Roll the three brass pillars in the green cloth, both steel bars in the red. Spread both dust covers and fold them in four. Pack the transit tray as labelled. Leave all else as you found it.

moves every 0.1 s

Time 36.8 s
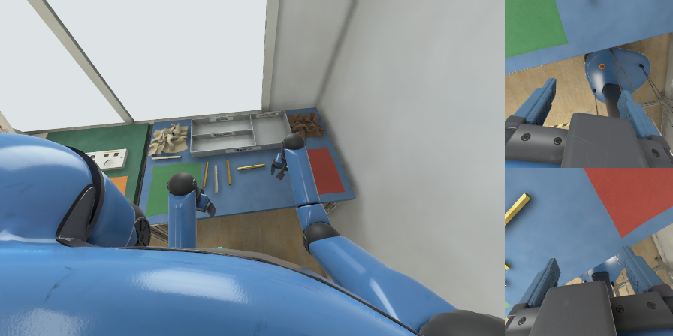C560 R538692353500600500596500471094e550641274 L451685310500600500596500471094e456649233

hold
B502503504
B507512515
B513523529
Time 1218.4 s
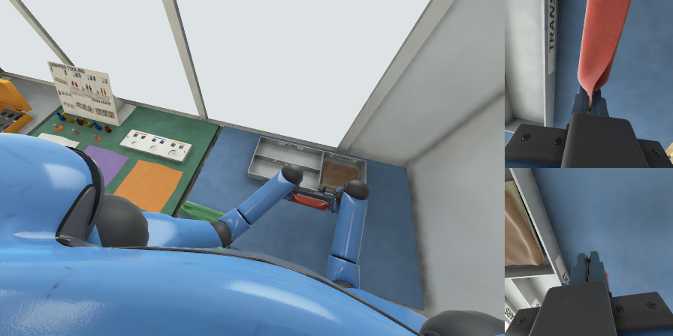C560 R588703320503599511471511405007e561653238 L537703335503599511471511405007e475650277

R484487510503501499500 L484488510503500499500
R485487511503500499500 L484488511503500499500
R485487511503500500500 L484488511503500499500
R484487511503500500500 L484488510503499499500
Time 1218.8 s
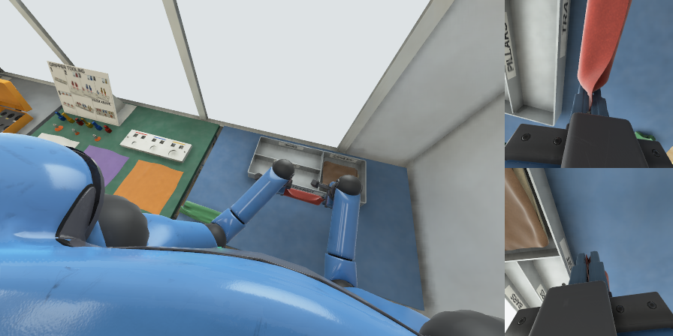C560 R581698324504599515471515406007e560653239 L530698339505599515471516406007e471651276

R484487511504500499500 L484488510503500500500
R484487511504500499500 L484488511503500500500
R485487510503500499500 L484488511504500499500
R485486511503500499500 L484488510504500499500
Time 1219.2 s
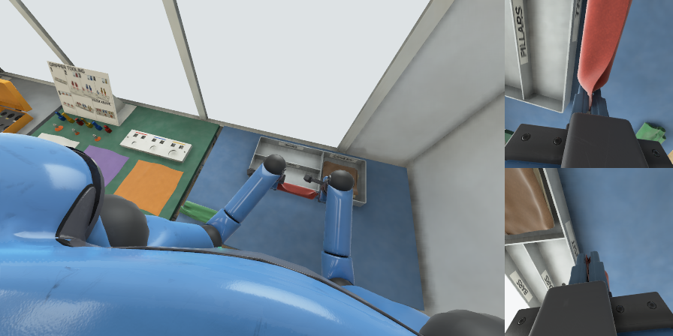C560 R574693329506598519471520406007e559653240 L523693344506598520471521407007e467651274

R484487511503500499500 L484487511503500499500
R484487510503500499500 L484487511503500499500
R485487510504500499500 L484488510503500499500
R485487511504500499500 L484488510503499500500
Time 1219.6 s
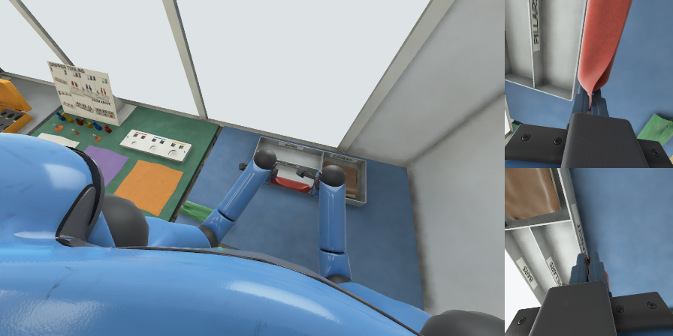C560 R567688334507597524472525407007e558652242 L517688349508597524472525407007e465652274

R486488510503500499500 L485489510503499500500
R488489508503500499500 L488490508503500499500
R491491506 L491492506
R494493504 L493494504502500500500
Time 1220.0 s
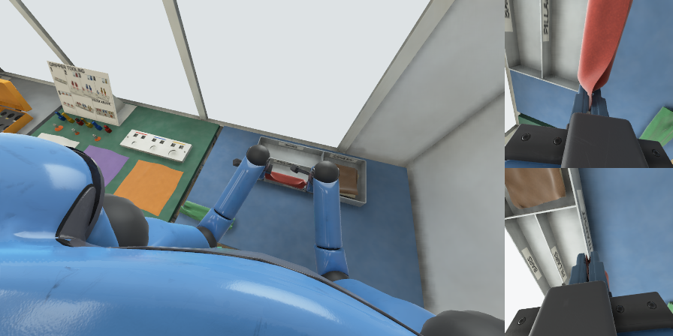C560 R562685337508596527472528408007e558652245 L512685352509596527472528408007e464652273

R497495503501501500500 L496496502
R499497501 L498497501
hold
hold
hold
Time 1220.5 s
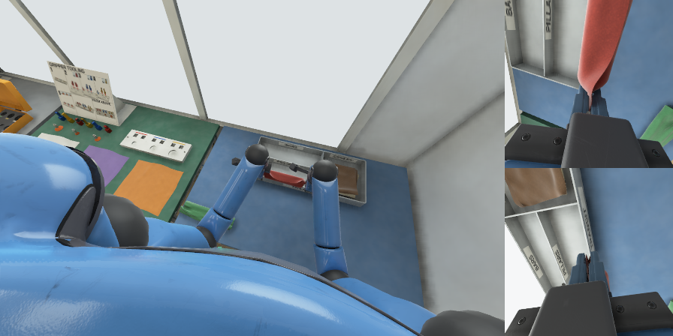C560 R562684338508596528472529409007e557652245 L511684353508596528472529409007e463652273

R500501499 L499501499
R500506499e500508500 L499507499e500508500
R500514500e500517500 L500514499e500517500
R501521500e500521500 L500521500e500521500
